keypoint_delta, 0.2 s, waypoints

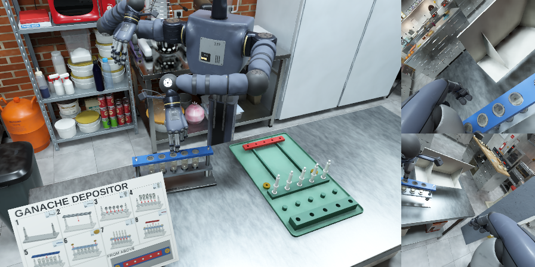R -287 512 1202, 0 100 0, -40 0 -92, 96, tips 15 -12 123, 21 106 124, 4 106 125, -13 107 122, -28 104 102. L -88 705 863, 0 100 0, -25 0 97, 56, tips 15 -11 125, 24 -82 126, 7 -82 125, -10 -40 66, -21 -40 59. Base. Camera 914, 1 60 80, 100 -2 0

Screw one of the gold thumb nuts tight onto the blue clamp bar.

R500500500t500500500 L500500500498500504501500495t500500500i500499500m500500500r500500500l500500500 B500500489
